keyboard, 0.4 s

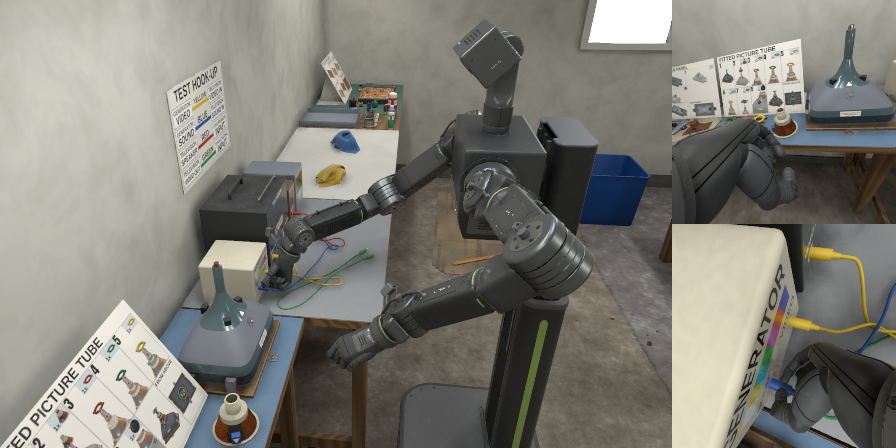R -223 869 1195, -62 49 -61, 8 82 57, 2, tips 14 29 90, 16 49 93, 6 38 53, -9 36 47, -19 35 42. L 12 749 795, -18 88 43, 93 0 37, 8, tips 15 -25 91, 15 -54 92, 5 -36 62, -9 -34 55, -18 -32 50. Base. Camera 911, -1 48 88, 100 1 0

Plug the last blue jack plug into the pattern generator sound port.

R> d2 r1 w1 z4 thumb -1 -10 2 index -2 14 4 middle 0 -1 8 ring 0 -2 7 little 1 -2 6
